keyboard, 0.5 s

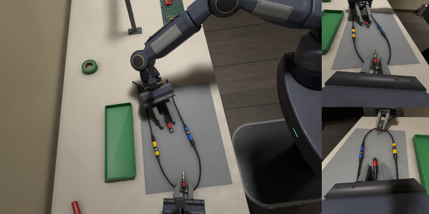R -46 780 349, 31 58 -75, -92 0 -38, 34. L 3 779 131, 4 59 81, 100 0 -5, 25. Camera 795, -8 89 46, 100 9 0

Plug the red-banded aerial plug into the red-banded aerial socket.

R> f1 x34 L> x25
